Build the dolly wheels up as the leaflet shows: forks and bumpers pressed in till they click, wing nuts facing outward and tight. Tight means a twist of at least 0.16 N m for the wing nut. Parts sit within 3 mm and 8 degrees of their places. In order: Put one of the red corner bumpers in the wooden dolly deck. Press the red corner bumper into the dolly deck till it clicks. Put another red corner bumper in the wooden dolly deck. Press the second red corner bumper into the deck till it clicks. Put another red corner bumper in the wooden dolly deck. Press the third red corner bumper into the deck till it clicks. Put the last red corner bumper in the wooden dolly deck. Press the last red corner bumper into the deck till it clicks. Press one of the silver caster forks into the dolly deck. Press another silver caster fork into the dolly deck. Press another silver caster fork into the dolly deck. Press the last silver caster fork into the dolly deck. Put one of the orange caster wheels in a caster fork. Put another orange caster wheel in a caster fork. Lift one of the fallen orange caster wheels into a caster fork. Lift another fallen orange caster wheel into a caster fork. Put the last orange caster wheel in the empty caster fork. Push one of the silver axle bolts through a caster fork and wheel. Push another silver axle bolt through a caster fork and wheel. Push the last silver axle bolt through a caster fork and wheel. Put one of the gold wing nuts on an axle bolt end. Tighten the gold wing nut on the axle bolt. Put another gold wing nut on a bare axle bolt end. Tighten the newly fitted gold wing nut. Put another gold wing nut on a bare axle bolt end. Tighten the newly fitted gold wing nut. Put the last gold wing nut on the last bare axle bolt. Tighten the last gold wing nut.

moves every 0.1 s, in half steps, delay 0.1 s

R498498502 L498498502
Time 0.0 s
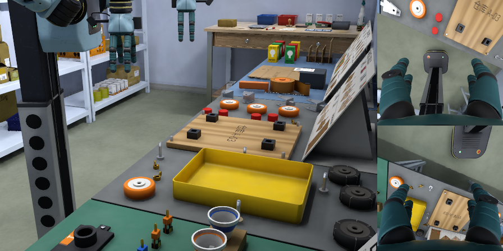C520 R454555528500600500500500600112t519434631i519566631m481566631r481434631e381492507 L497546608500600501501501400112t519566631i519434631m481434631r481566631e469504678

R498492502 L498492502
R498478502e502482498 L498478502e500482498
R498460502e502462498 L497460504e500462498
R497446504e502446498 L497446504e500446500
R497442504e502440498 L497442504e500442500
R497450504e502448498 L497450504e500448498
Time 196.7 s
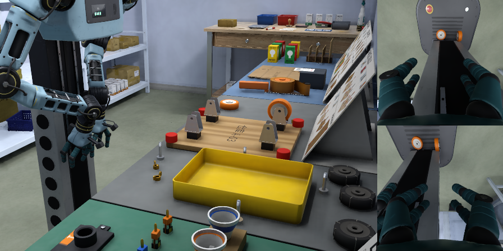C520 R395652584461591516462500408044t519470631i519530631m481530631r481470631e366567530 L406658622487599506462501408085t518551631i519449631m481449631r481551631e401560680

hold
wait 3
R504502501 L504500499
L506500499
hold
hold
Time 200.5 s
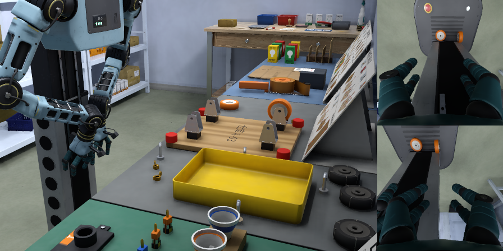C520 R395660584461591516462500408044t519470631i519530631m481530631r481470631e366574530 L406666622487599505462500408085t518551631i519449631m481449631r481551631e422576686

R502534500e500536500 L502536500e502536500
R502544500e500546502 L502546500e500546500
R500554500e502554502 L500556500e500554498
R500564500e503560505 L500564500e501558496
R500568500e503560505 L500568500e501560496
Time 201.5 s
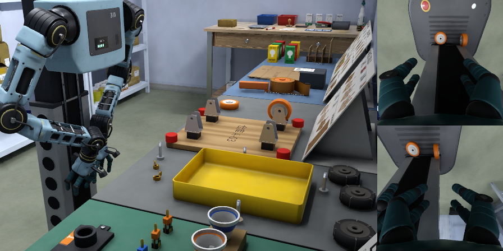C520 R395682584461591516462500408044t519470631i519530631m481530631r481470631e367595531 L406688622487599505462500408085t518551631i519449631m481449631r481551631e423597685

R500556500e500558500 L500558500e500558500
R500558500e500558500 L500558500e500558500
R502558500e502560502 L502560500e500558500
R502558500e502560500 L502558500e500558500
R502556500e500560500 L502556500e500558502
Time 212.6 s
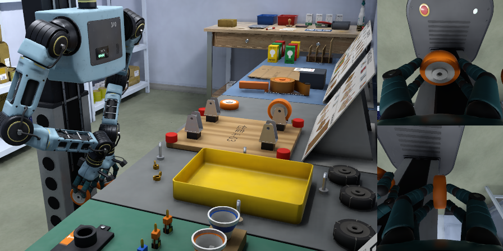C520 R400683584459590513469500405018t519482630i519517630m481517631r481483631e370602531 L412692619485599506463500407063t519539631i519460631m481462631r481537631e420603682

R500440500e500440500 L502440500e500440500
R502440502e500440500 L502440500e500440500
R502440500e500440500 L500440500e500440500
R502438500e500440500 L500438500e500440500
R500440500e500440500 L500440500e500440500
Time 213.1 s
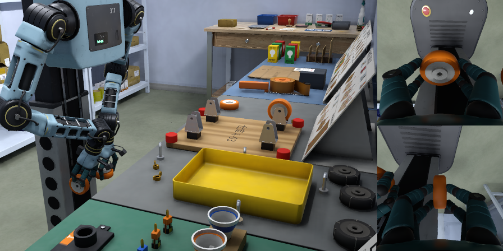C520 R400670584459590513469500405018t519482630i519517630m481517631r481483631e370588531 L413680619485599506463500407063t519539631i519460631m481462631r481537631e420589682

R500440500e498440500 L500440500e500440500
R500440500e500440500 L500440502e500440500
R500440500e500440500 L500440500e500440500
R500442500e500440500 L500442500e500442498
R500450500e502442502 L500450500e501444496
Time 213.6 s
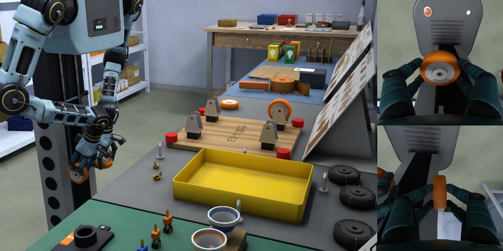C520 R400660584459590513469500405018t519482630i519517630m481517631r481483631e370579531 L412669619485599506463500407063t519539631i519460631m481462631r481537631e420579682

R500458500e504448503 L500458500e503450494
R502468500e504462503 L502468500e503462494
R502478500e502476500 L502478500e500476498
hold
Ri500481491
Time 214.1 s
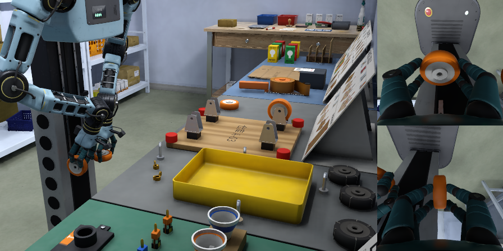C520 R400653584459590513469500405018t519482630i519517630m481517631r481483631e371570531 L413662619485599506463500407063t519539631i519460631m481462631r481537631e420570682

hold
hold
R526476492 L521474497487514506500
R553452484 L544446492472526510500
R585426472 L571416488456542512500
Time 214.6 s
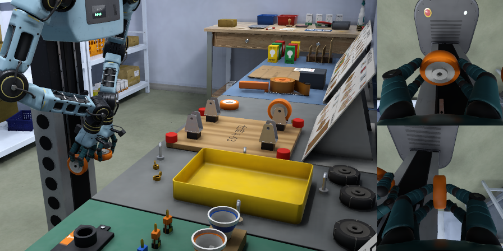C520 R401651583459590513469500405018t519482630i519516630m481517631r481483631e371570531 L414661619484599504460497408063t519539631i519460631m481462631r481537631e420570682

R604410465498500498500 L587396485446550512500
R615398461496500489500 L596384482438556509500e607462595
R617394459491502476500 L598378480432556506500
R617392459487502466500e540502476 L598376480429556501500
R617392459484504459500e542502476 L598376478428554497500
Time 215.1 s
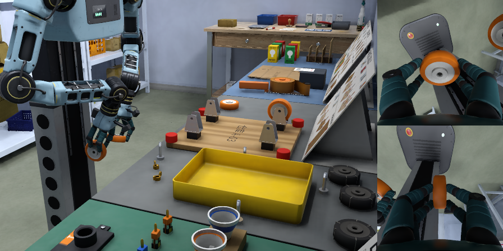C520 R424632575468594511468500405018t519482630i519516630m481517631r481483631e378571527 L432638615473592472432461438063t519539631i519460631m481461631r481537631e440562702

R617392459482502457500e548502479 L598376478427552491500
R615390459481504455500e551502483 L598376478425550487500
R616390457481504455500e555502484 L600378479424546482500
R614390456481504453500 L600380479424544480500
R612390454483504453500 L605382477423538476500
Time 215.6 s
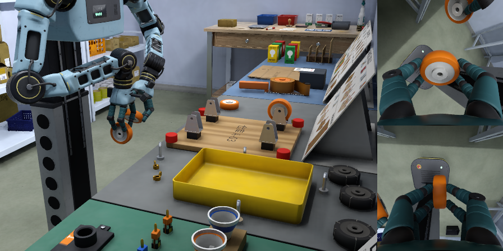C520 R445613568494600500466498406018t519482630i519516630m481517631r481483631e386571524 L448617611465575444416449483063t519539631i519460631m481461631r481537631e457550711

R610390452483502453500 L607384474421534472500
R608390452483502453500 L609386472420530468500
R607390449483504453500e568490480 L612390468421526464500
R605388447483504453500e568486476 L616396467419520462500
R599392446484504455500e565482473 L621400462421516460500
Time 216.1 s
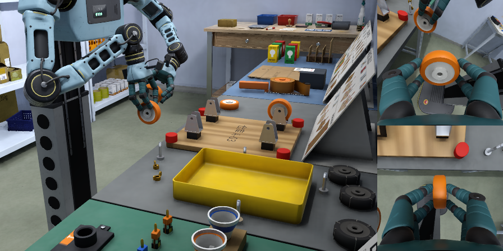C520 R467592558525596489464499407018t519482630i519516630m481517631r481483631e398571522 L469595605462548421409469525063t519539631i519460631m481461631r481537631e466539715

R584406454488502460500 L626412458430510465500
R564426465491502468500 L630424453448506472500
R540452478 L634450445466502483500
R520474487496500489500 L635474437
L636500431
